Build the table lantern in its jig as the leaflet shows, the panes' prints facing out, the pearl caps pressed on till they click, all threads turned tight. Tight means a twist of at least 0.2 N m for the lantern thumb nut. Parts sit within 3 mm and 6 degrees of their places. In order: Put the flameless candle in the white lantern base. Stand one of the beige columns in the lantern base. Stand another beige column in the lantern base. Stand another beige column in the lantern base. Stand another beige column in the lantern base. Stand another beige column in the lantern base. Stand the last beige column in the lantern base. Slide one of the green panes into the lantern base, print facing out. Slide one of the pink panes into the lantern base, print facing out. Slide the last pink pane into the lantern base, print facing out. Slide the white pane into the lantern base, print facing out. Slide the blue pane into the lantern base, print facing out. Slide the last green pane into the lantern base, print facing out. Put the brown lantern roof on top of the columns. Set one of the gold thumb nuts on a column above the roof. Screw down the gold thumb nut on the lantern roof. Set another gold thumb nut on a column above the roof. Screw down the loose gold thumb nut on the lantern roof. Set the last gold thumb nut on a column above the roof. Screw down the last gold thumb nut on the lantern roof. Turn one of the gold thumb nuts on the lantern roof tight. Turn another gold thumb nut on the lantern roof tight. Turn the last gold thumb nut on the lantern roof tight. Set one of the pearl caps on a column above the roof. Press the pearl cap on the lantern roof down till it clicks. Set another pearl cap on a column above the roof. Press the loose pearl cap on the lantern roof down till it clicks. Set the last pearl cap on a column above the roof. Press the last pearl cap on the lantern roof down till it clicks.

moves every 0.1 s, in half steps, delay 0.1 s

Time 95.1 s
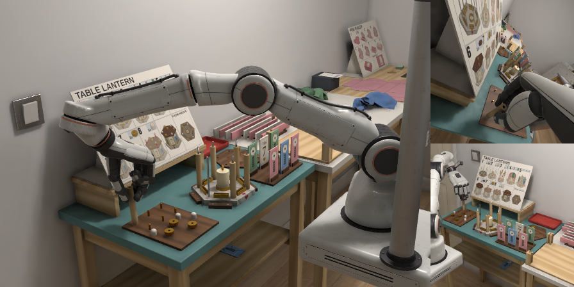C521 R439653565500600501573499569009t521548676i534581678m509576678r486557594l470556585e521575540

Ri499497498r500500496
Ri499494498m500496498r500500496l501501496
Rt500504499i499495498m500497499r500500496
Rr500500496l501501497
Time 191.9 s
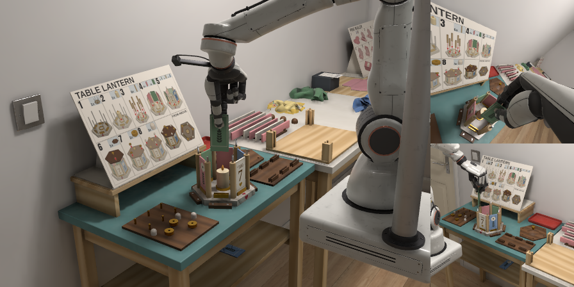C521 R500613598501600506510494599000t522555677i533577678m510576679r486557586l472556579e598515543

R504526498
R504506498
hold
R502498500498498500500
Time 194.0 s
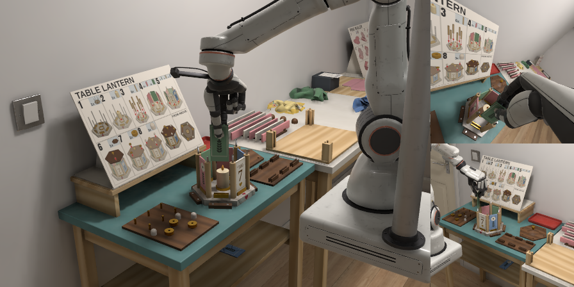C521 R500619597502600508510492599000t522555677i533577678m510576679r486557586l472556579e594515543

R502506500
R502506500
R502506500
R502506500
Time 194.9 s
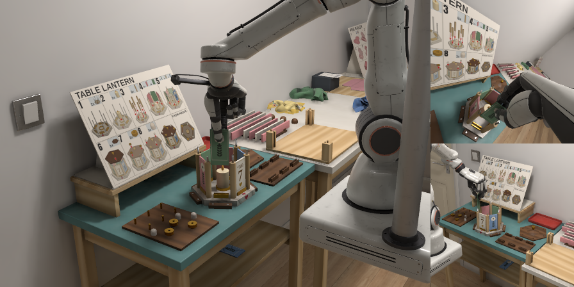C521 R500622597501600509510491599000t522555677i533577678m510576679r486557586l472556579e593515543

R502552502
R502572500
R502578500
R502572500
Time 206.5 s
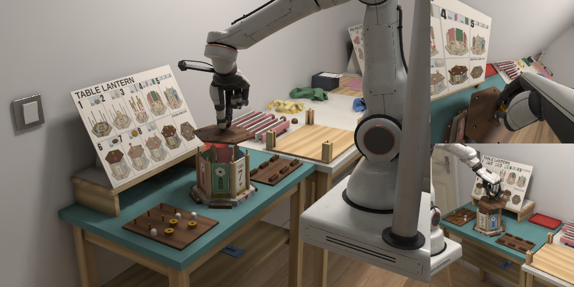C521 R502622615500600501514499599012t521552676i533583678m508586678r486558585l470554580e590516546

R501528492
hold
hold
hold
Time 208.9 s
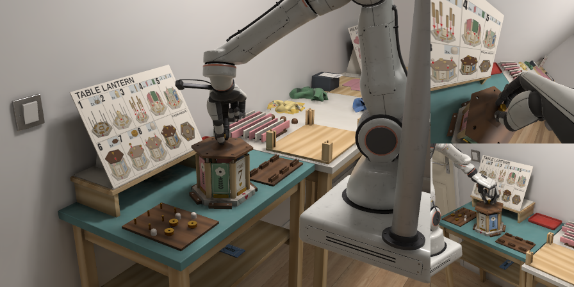C521 R501630613504600505507495600012t521552676i533584678m508586678r486558585l470554580e587516547

R502510500
R502510500
R502508500
R502508500
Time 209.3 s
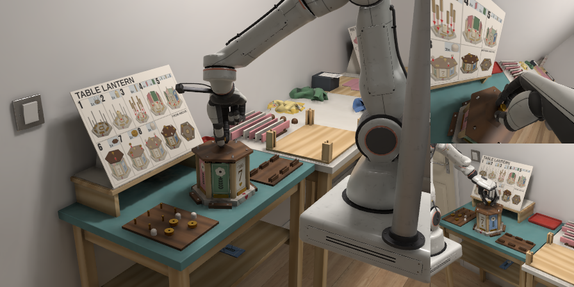C521 R501633613504600505507495600012t521552676i533584678m508586678r486558585l470554580e585516547

R502510500
R502506500
hold
R502498500l501499501
hold
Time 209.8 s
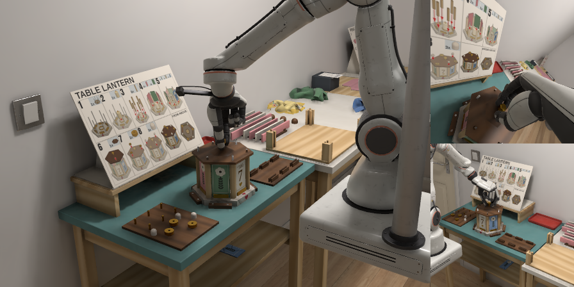C521 R502634613504600505507495600012t521552676i533583678m508586678r486558585l470553580e585516548

hold
Rl501499501
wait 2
R502498500500502500500t500503499i500498499m500499499
Rt500501500i500499500m500499500l500501500
R502500500500502500500t500499500i500501500m500501500
R502498500500504500500t500498500i500502500m500502500
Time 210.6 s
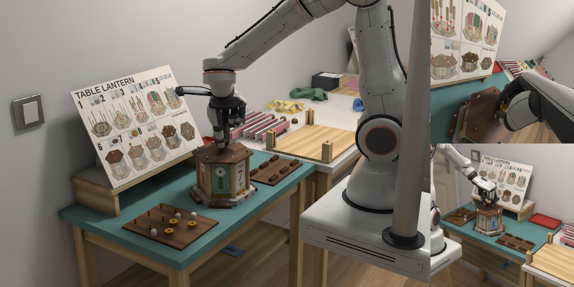C521 R502634613504600505509495599013t521551676i534584678m508587678r486558585l470552581e584517548

Rt500498500i500503500m500503500
R502496500t500497500i500503500m500503500
R502478500t500491500i500508500m500507500r500500503l501501501
R502456500500498500500t500491500m500505500r500499506
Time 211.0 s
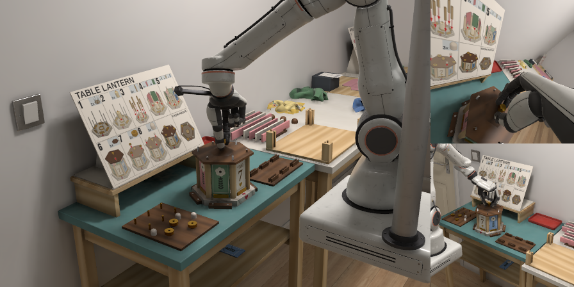C521 R502633613504600505510495599020t521548676i534587678m508590678r486558585l470553581e584517548

R502452500500496500500t500493500r500499506l500502503
R502460502r500499504l500501501
R502476502498498500500m501500500r500500503l500501501
Rl501501501
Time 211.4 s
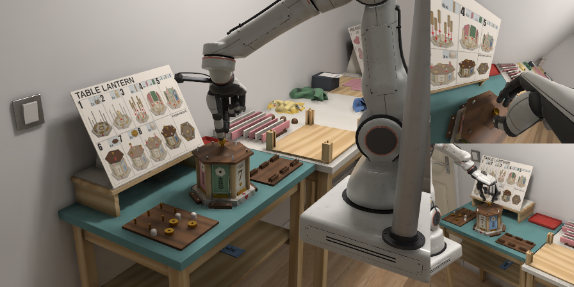C521 R501624613504600504508495600033t521540676i534594678m509595678r486557592l469554583e589516546

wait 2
Rt501499500i500501500
Rt500493502i499508503m499495497
Rt500477504i497526504m498477480
Rt500460502i493541501m498470457
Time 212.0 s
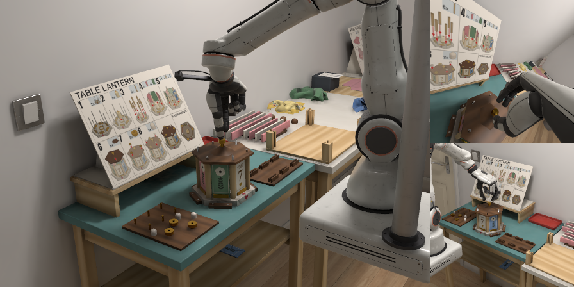C521 R501624613504600504507496600039t521535677i533600680m509591675r486557593l470555584e589516546

Rt501457498i494542496m500476442
Rt501468495i492528494m501491453
Rt500484496i494512496m502497477
Rm501499492
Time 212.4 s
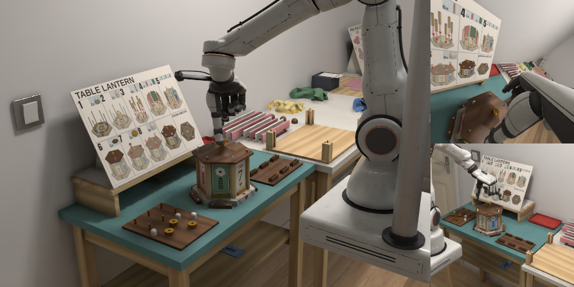C521 R501624613504600504507495600095t522488676i524647677m508562611r486557593l470555584e589516546

Rm500501496
hold
hold
hold
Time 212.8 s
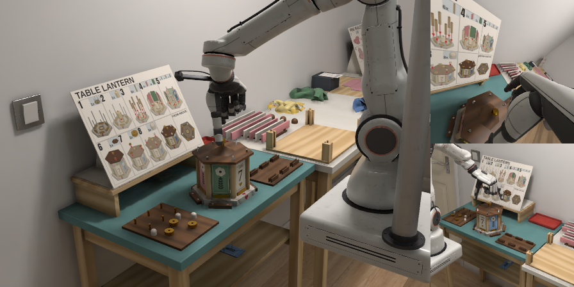C521 R501624613504600504507495600099t521485675i522648676m508562605r486557593l470555584e589516546

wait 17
R499488492500502502500t500508501i500490502
R495478484500504502500t500513501i500485502
R494476476500506500500t500516501i500483501
R490484471500506500500t500513500i500487500
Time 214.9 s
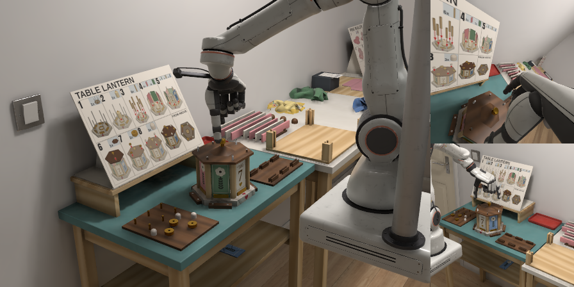C521 R500621610503600504510495599079t521498676i522633678m508562605r486557593l470555584e590516545

R485500461498508502500t500513500i500488500
R483512451498510502500t500514500i500487500
R482516445498510500500t500513500i500487500
R482516445498512500500t500511500i500488500
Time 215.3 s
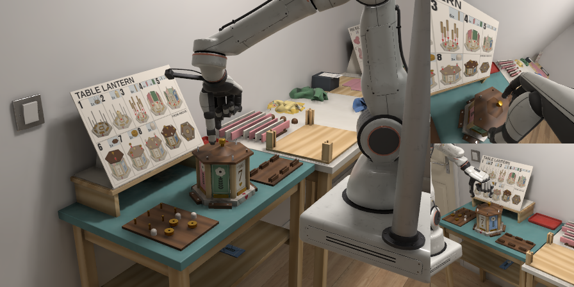C521 R497622601502600504516496599056t521513677i522618678m508562605r486557593l470555584e588516545

R482518447498512502500t500510500i500488500
R482518445496510502500t500510500i500488500
R482516445496510502500t500509500i500488500
R482518447496512502500t500509500i499496500
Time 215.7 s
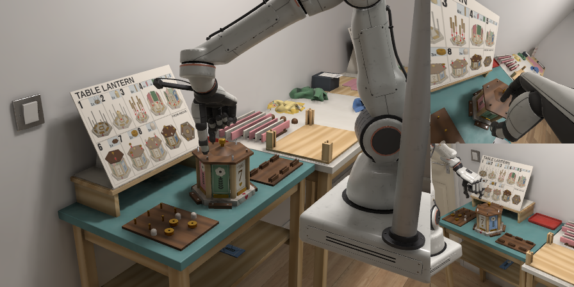C521 R492626587502600503526496597034t521527677i522601678m508562605r486557593l470555584e580517544

R482520447496512502500t500510500i499495500
R481520449496510502500t500501500i500497500
R483524449498510500500t500503499i500491499m500500497r500500498l500501498
R485528453498510500500t500503500i500498500m500500501r500500501l500500501
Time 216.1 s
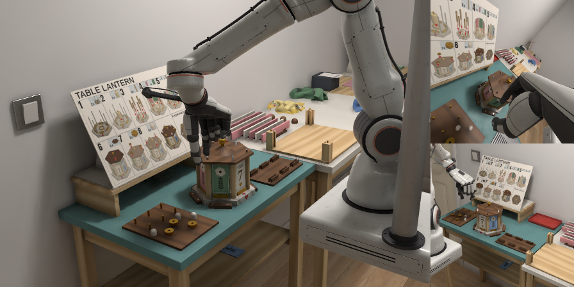C521 R487631575501600502534497594025t521533676i522596678m509562604r486557593l470555584e572519542

R485532457496508502500i500497499m500500501r500499500l501500500
R487534461496508502500t500500501i500502500r500500501l500500501
R486536463498508502500t500501500
R488540465498506502500
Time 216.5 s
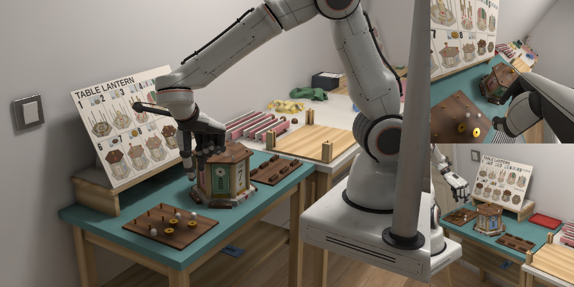C521 R484637567501600502540498592021t521536677i522595678m509562605r486557593l470555584e566522540

R492544471498504502500t500501500
R495544480498504502500i499500500
R495546484498504502500
R497548486
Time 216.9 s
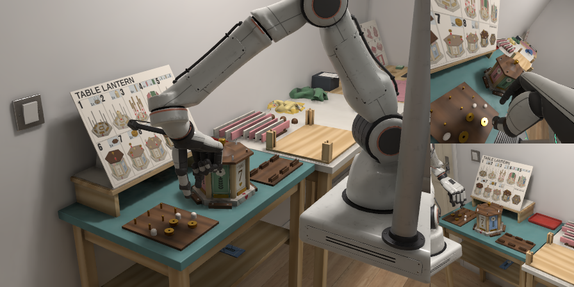C521 R482648561500600501544499590021t522537677i522596678m509562605r486557594l469555584e558525538

R499548490498502500500
R501546492
R500542496
R502536498
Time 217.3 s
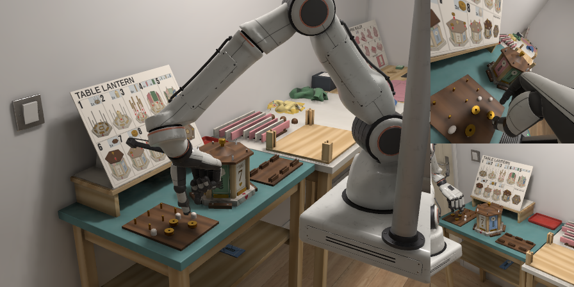C521 R481660559501600501545499589021t522537677i521596678m509562605r486557594l469555584e550530536

R502530500
R502524500
R502512500i501500500
R502502500500502502500
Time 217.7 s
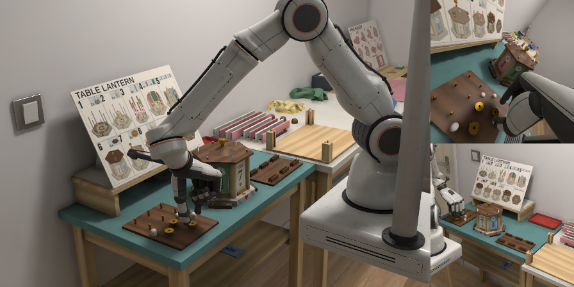C521 R481665558500600500545499589021t522537677i522596678m509562605r486557594l469555584e547532536

hold
Ri499500500
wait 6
R502504500
R502508500
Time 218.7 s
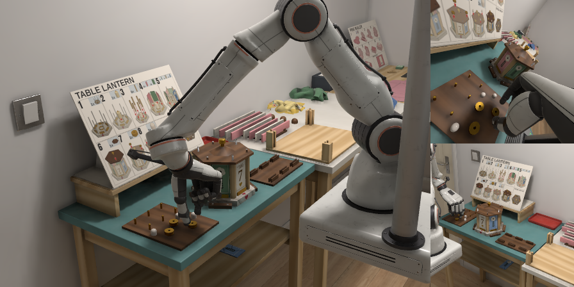C521 R481665558500600500546500589021t522537677i522596678m509562605r486557594l469555584e547532536

R500510500
R500508500
R502508500
R504510500
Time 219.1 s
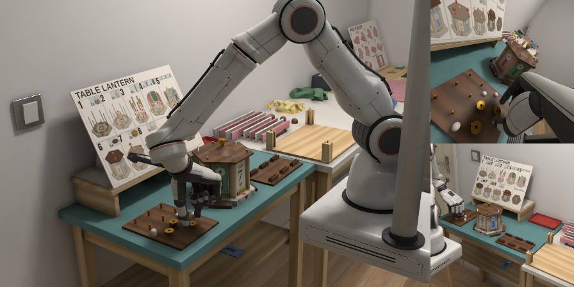C521 R480667558500600500546500589021t522537677i522596678m509562605r486557594l469555584e546533536

R504510500
R502510500
R502510500
R502508502
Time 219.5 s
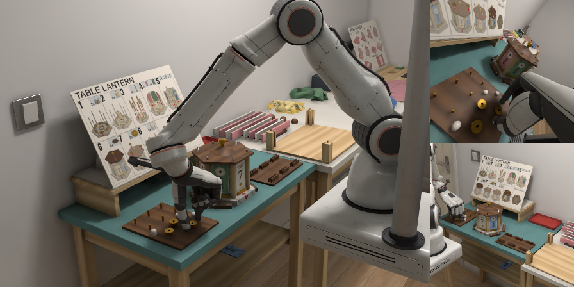C521 R481670558500600500546500589021t522537677i522596678m509562605r486557594l469555584e544535535

R502506502
R502498500
hold
hold
hold
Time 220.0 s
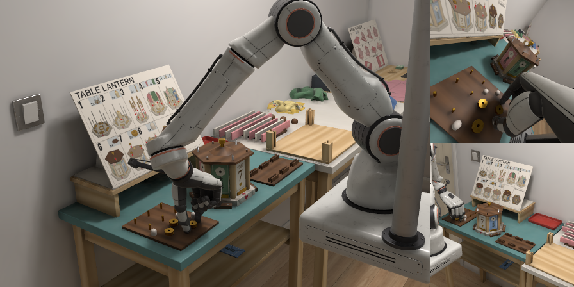C521 R481671558500600500546500589021t521537677i522596678m509562605r486557594l469555584e544535535

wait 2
R502498502t500503500i499498500
R502496502500502500500t500506500i500496500
hold
R502498500500502500500t500505500i500495500
R502498500500504500500t500504500i500496500
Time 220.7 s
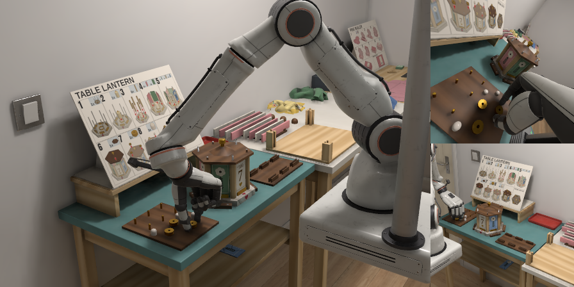C521 R481671558500600500547500588013t521543677i522593678m509562605r486557594l469555584e544535535

Rt500505500i500495500
R502498500500502500500t500505500i500495500
R502498500500502500500t500501500i500495500
Rt500503499i500497499
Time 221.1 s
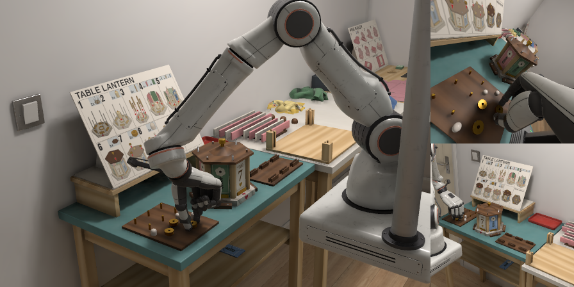C521 R481670558500600501549500587008t522546677i522589679m509562605r486557594l469555584e544535536

Rt500506498i501494498m500500497r500500498l501500498
Rt501511497i501491497m500499495r500500496l501501496
Rm500500495r500500496
R502494502t500511497i501491497m500500495r500500496l501501496
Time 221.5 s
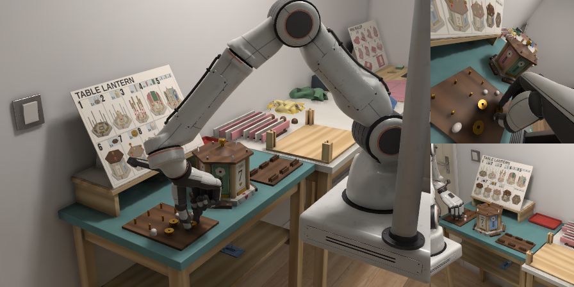C521 R480671558500600500549500587007t522547677i522588678m509562601r486557590l470556581e543535536

R504470502m500500496r500500496l501501497
R504440502m500500496r500500496l501501497
R507414511m500500496r500501496l500501497
R513404521500498500500m500500496r499501496l500501497
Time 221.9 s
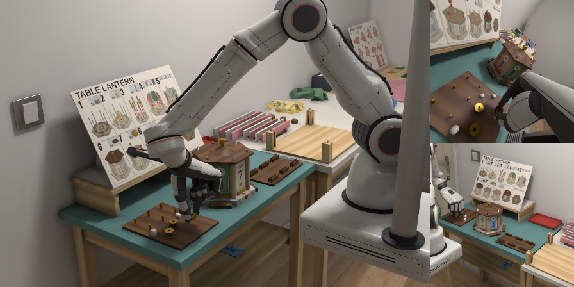C521 R481659559500600500549500587007t521547677i522588678m509562596r486558585l470558577e550530537

R518402535498494500500m500500496r499501496l500501497
R525408550500492498500t501510497m500500496r499501496l500501497
R532420564500490498500
R537432573502488500500m500501497r500502498l500501498
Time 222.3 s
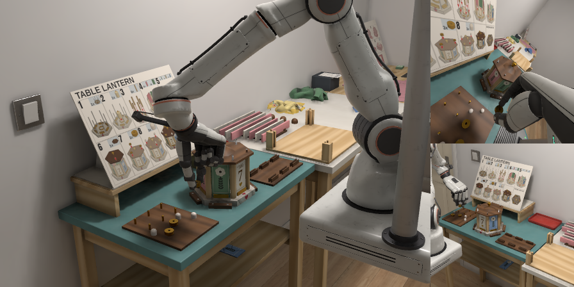C521 R485641567500600499544501590006t521547676i522588678m509562592r486559581l469559573e561524540

R541442583502488500500
R542450589502488498500
R544456591502486498500
R546456591502486500500
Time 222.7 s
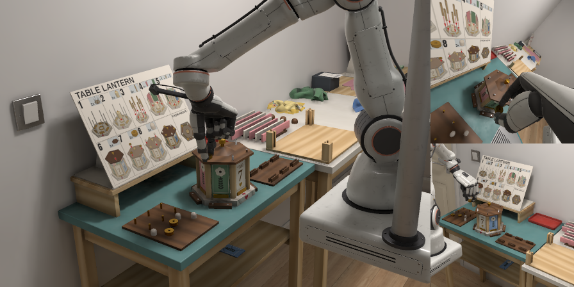C521 R494628588500600499534501594007t521547676i522588678m509563589r486560580l469560572e580517545

R546454593502486500500
R544456593504486498500
R544458591504486498500
R544460591504486500500
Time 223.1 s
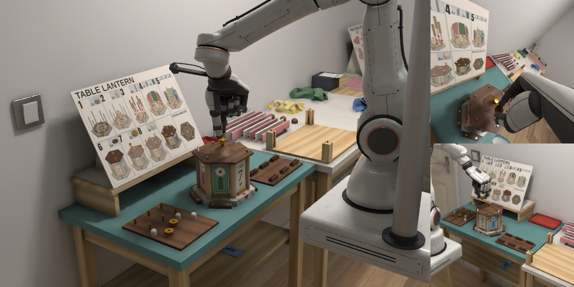C521 R504619608500600498523502597007t521547676i522588678m509563589r486560580l469560572e592515545

R544478591504486500500
R540504585502488500500
R532540568502490500500
R521566544504494500500
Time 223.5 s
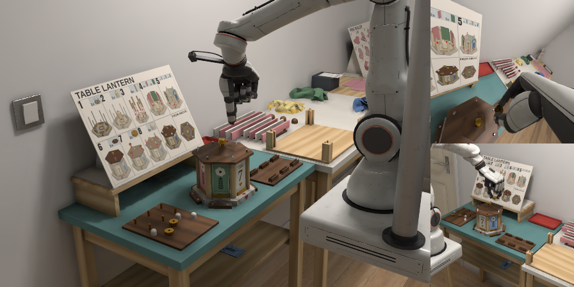C521 R512620626500600498514502599007t521548676i522588678m509563589r486560580l469560572e595515545

R511568521
R506554506
R502530500
R500510498502498500500
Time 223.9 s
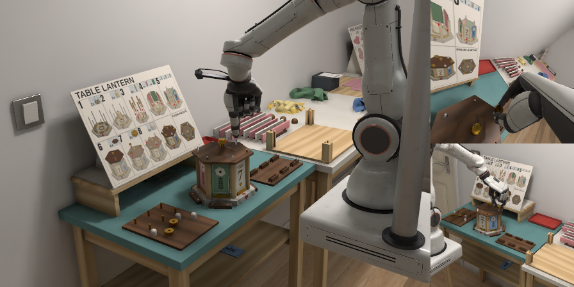C521 R513631629500600499513501599007t521548676i522588678m509563589r486560580l469560572e591516548

hold
hold
R502498500
hold
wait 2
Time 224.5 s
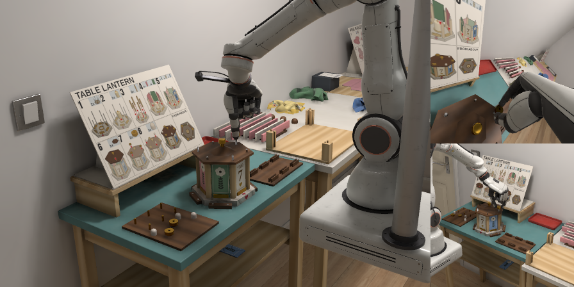C521 R513631629500600499512501599007t521548676i522588678m509563589r486560580l469560572e591516548

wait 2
R502502498
R500506498
R500508498
R502506500
R502506500
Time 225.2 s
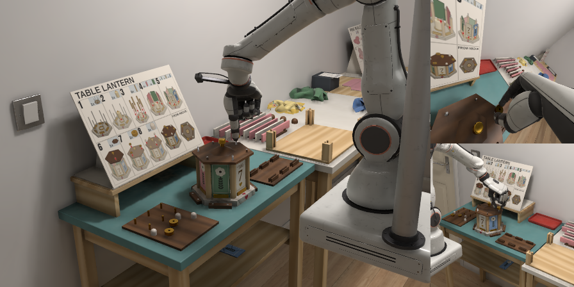C521 R513633628500600499512501599007t521548676i522588678m509563589r486560580l469560572e590516548

R502506500
R502508500
R502508500
R500508500
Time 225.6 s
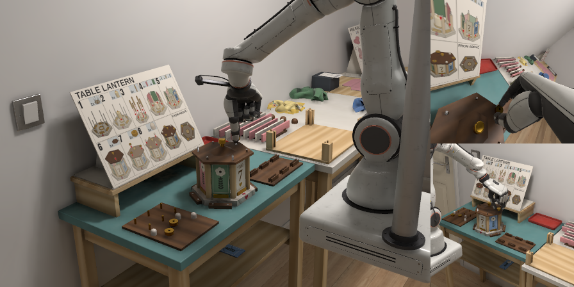C521 R513635628500600499512501599007t521548676i522588678m509563589r486560580l469560572e589516549

R500508500
R502506500
R502502500
R502498500
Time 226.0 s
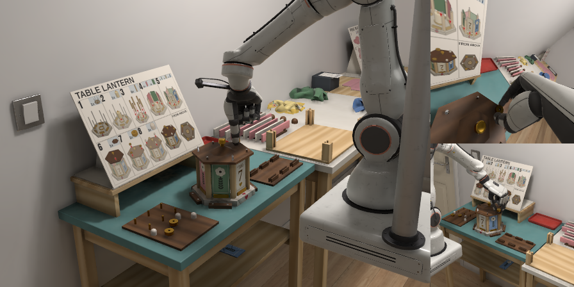C521 R513636628500600499512500599007t521547676i522588678m509563589r486560580l469560572e588516549

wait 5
Rt501506498i501494498m500500502r500500501l500500501
Rt500496500i500504500m500500503r500499503l500499502
Rt498495500i501505500m500499504r500499504l501499503
Rt493497500i507503500m500500504l501499503
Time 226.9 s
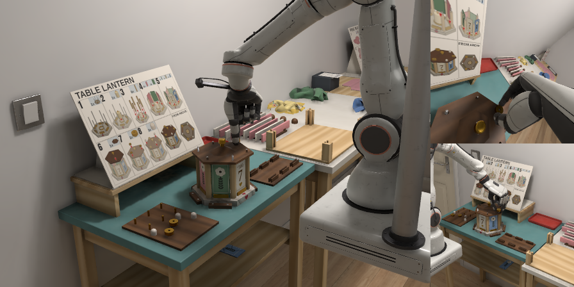C521 R513636628500600499512501599011t521544676i522591677m509563592r486559582l469559574e588516549

Rt487502500i513498500m500500503r500500503
Rt484508500i515493500m500500503l500500502
Rt488509500i510491500r500499502
Rt497509499i503491499m500500502r500499502
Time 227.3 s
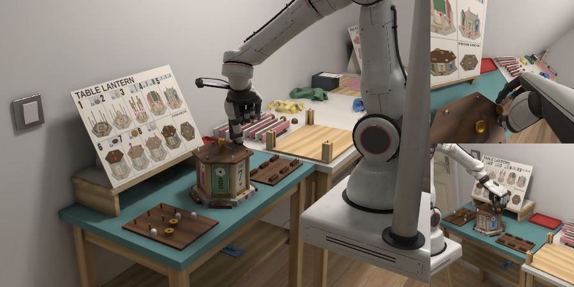C521 R513636628500600499512501599004t504549676i539586678m509563596r486559585l469558577e588516549

Rt505510499i497490498l501500501
Rt509511499i494489497m500500501
Rt509506500i495493498m500500501r500500501
Rt510506500l500499501
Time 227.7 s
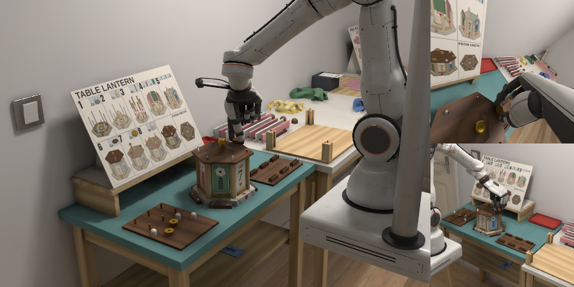C521 R513636628500600499512501599000t506555676i536581677m509563597r486558587l469558578e588516549

Rt510505499i495494498m500500501r500500501
Rt511506498i494494497
Rt512506498i494494497
Rt513507497i494493496
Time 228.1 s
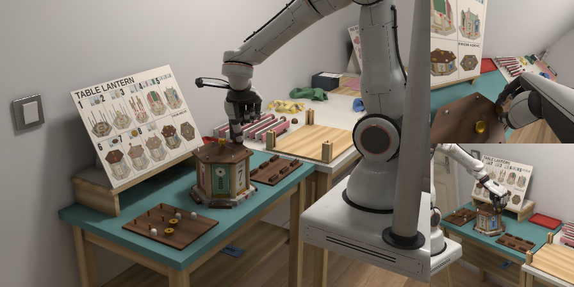C521 R513636628500600499512501599002t510550677i531585678m509563598r486558588l469557579e588516549

Rt513509497i494492497
Rt512510497i494491497
Rt510511497m500500501r500500501
Rt504500500i497501500
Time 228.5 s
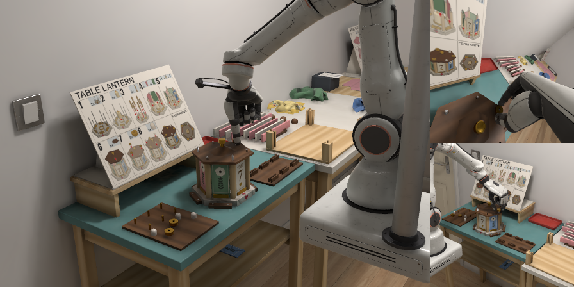C521 R513636628500600499512501599007t518547677i524587678m509563598r486558588l469557579e589516549

Rt502497499i499504499
Rt501496499i500504499l501500501
R500500500t497498500i504503500
Rt489501500i510499500
